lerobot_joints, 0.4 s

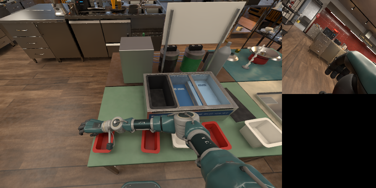R joints 52 9 -98 82 -44 4 96, 385 299 113, 4 58 -81, 4 81 59, 36, tips 15 21 124, 21 72 126, 4 72 125, -13 73 121, -27 75 109. Torso joints 802. Base. Head -2 49. Camera 132 -4 741, 66 -2 -75, -3 -100 0
{"j1.pos": 52.5, "j2.pos": 8.7, "j3.pos": -98.5, "j4.pos": 82.4, "j5.pos": -44.2, "j6.pos": 4.3, "j7.pos": 95.6, "grip.pos": 38, "thumb_x.pos": 14.9, "thumb_y.pos": 21.0, "thumb_z.pos": 124.4, "index_x.pos": 20.7, "index_y.pos": 72.4, "index_z.pos": 125.8, "middle_x.pos": 3.7, "middle_y.pos": 72.2, "middle_z.pos": 125.5, "ring_x.pos": -12.5, "ring_y.pos": 72.8, "ring_z.pos": 121.1, "little_x.pos": -27.2, "little_y.pos": 74.6, "little_z.pos": 109.2, "t1.pos": 802.4, "forward.pos": 0.0, "left.pos": 0.0, "turn_left.pos": 0.0, "pan.pos": -1.6, "tilt.pos": 48.7}

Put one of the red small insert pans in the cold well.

{"j1.pos": 52.6, "j2.pos": 8.6, "j3.pos": -98.6, "j4.pos": 82.3, "j5.pos": -44.2, "j6.pos": 4.2, "j7.pos": 95.6, "grip.pos": 38, "thumb_x.pos": 15.3, "thumb_y.pos": 20.4, "thumb_z.pos": 125.1, "index_x.pos": 20.7, "index_y.pos": 72.6, "index_z.pos": 125.8, "middle_x.pos": 3.7, "middle_y.pos": 72.2, "middle_z.pos": 125.5, "ring_x.pos": -12.6, "ring_y.pos": 72.9, "ring_z.pos": 121.1, "little_x.pos": -27.1, "little_y.pos": 74.8, "little_z.pos": 109.2, "t1.pos": 802.4, "forward.pos": 1.2, "left.pos": -84.5, "turn_left.pos": -0.1, "pan.pos": -1.6, "tilt.pos": 48.7}
